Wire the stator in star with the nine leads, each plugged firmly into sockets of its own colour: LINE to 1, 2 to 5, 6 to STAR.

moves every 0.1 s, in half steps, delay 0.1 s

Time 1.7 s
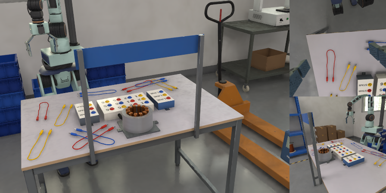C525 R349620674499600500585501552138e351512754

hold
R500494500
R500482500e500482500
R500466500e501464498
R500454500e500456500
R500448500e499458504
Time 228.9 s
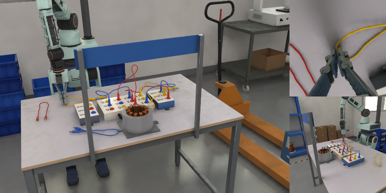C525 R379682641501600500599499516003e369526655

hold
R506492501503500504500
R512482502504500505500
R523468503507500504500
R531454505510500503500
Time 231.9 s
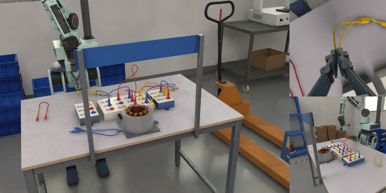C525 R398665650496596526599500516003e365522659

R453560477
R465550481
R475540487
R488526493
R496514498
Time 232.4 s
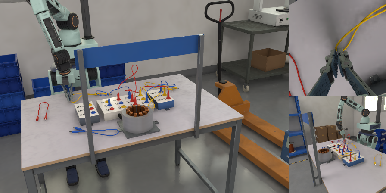C525 R386681644496596526599500516003e360534651

R498506499
hold
hold
hold
R502500501500500500521
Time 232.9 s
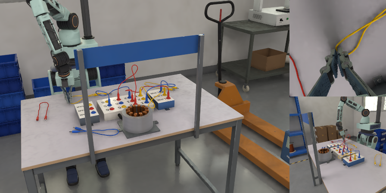C525 R385682644495597525599501516003e361535650

hold
hold
R500498500
R499490497
R501478494500502500500
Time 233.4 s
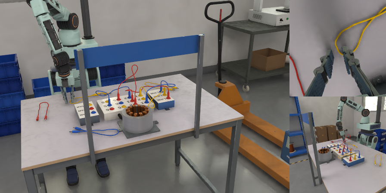C525 R385682644495597525599501516024e361534651

R506462494502506501500
R512448495504510500506
R523442503511522501500e484476521
R533440511515534501500
R540446519519542499500
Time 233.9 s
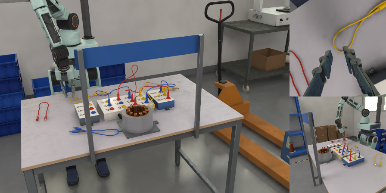C525 R389669643498595531600501503030e358527656

R545450526522548496500
R546458529523552494500
R546470529522550493500
R546484529521550491500
R544496528520550488500
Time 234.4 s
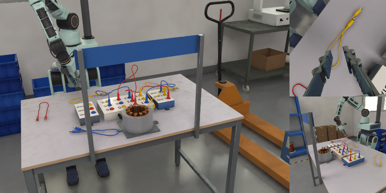C525 R402658651520587544591501459030e353526659

R543500530519550485500e448524504
R543502530517550484500e442526507
R545502531517552484500e437528512
R544502533516552483500
R543502534512550482500
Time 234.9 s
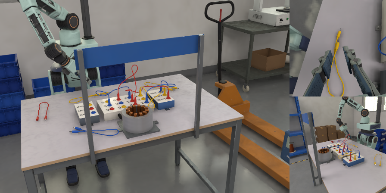C525 R414658659552575541561501421030e338533661

R541506533509548480500
R541524533507548479500
R540542531506546480500
R532556524504536484500
R523564517501526489500
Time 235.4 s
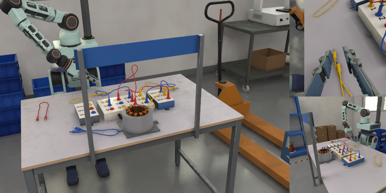C525 R425665668578560517521500402030e313560667

R513550509500514496500
R504530505
R499514502
hold
R500500500
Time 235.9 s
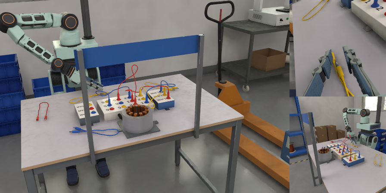C525 R428675670581558510512500401030e308573669

hold
R502502501500500500494
R503506506500496500500
R509514514500492500500
R516524520500488500500
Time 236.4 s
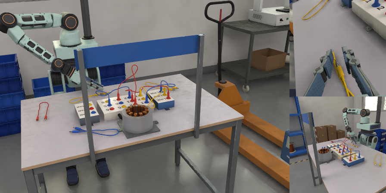C525 R428676671581558512514500401024e310574667

R518530526500486500500
R514528521500490500500
R509522512500494500500
R503516504
R501512503
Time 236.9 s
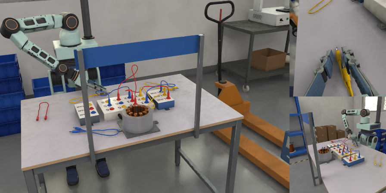C525 R432683675580557519523500403024e314581662

hold
hold
R499500497500500500476
hold
hold
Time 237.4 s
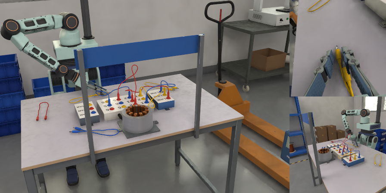C525 R432684676580557519523500403022e314581662

hold
hold
hold
hold
R500506500
R500512500
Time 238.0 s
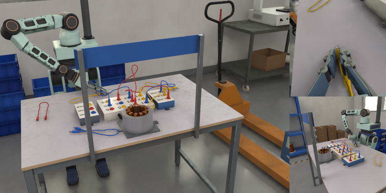C525 R432684675580557519523500403011e314581662

hold
R500512500
hold
hold
R500502500
R500486500500500504500
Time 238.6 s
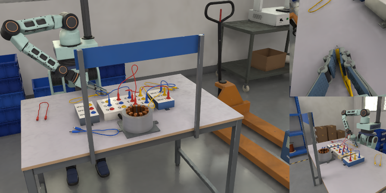C525 R432684676580556519523500403011e314582662

R503458495499498506500
R508432489498494508500
R514418478497490514500
R520410467495486522500
R524406463493484526500
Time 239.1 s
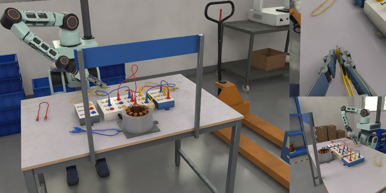C525 R434668672573565522528500404011e329551656

R528406465491484525500e628330528
R527406462490484522500e626348557
R525408461489484524500e626370574
R529412459489482524500e617396581
R531420455486482526500e607424576
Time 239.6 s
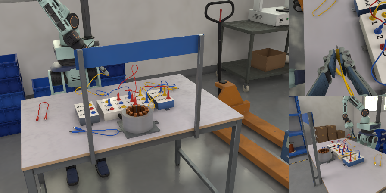C525 R441642661551583524543500410011e365510673

R533442452484480530500
R536464446480478533500
R541484440477474535500
R542496439474474536500
R539500439470474534500
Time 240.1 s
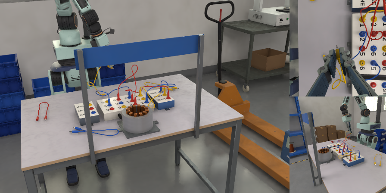C525 R451630647518597516562501421011e390505679

R539502439467472532500
R539504439465472531500
R539504439463474530500
R538506441462474528500e573530503
R537512443463472526500
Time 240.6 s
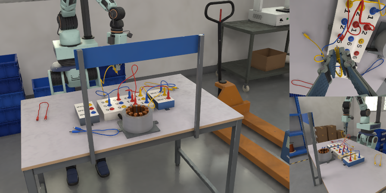C525 R462630630488598486579501438011e411512679

R535528444464474524500
R531548451466476520500
R524566460472480514500
R515574472477484508500
R508564481486490506500
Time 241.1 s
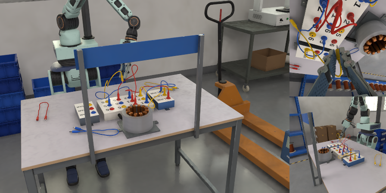C525 R471640617477586454590501456011e431524680

R502542492494494503500
R497522496
R496508498500498500500
hold
R497502501
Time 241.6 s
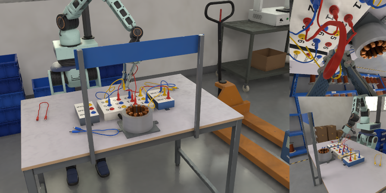C525 R472648615477583449592500460011e434527680

hold
hold
hold
hold
hold
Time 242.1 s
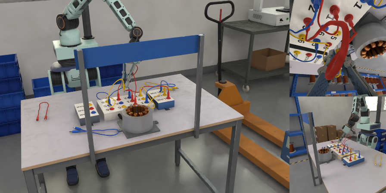C525 R472648615477583449592500460011e434527680

hold
R500502500
R498512495
R498524487
R496538482498500499500e510526481
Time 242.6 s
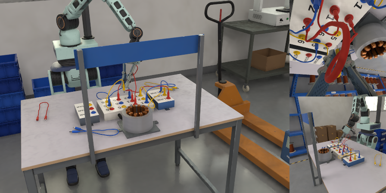C525 R472650615477583449591501460011e435529679

R495548479
R495548479
R497544485
R499532493
R499520497
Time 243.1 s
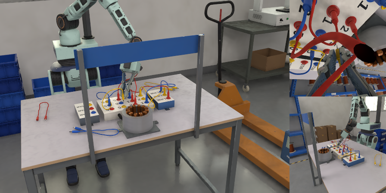C525 R471662610477583448591500459011e439537675

R498512499
R500512500
R500510500
R500508500
hold
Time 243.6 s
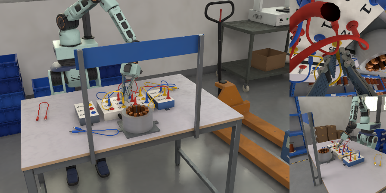C525 R471665609477582448592500460011e440539674

R499504502
hold
hold
R499510502
R499518502
R499524502
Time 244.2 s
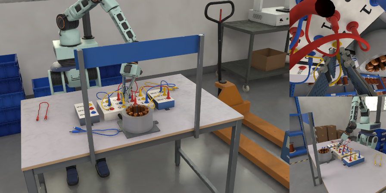C525 R471666609477582447592499460011e441540674

R499526502
R499528502
R499530502
R499524502
R499514502
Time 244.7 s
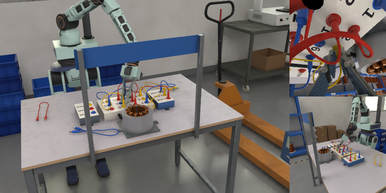C525 R471669609477581446592499460011e442542675

R497506501
R497496501
R497494501
hold
hold
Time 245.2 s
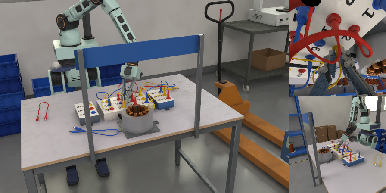C525 R471668609478583448592500460011e441541674

R497498501
R497502501499502502510
R497502501499502502509
hold
hold
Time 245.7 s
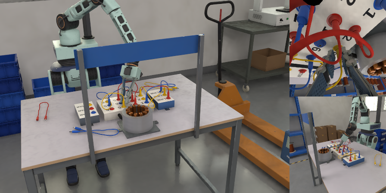C525 R471669610477582448591500459020e441541674

R502498501500500500504
R504492505
R506484510
R508466518
R512450529
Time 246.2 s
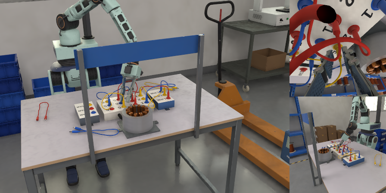C525 R472665612477582448591500459024e441538676

R516430538e479452523
R516420543
R507420542505496498500
R493428542511488497500
R465450540516478495500
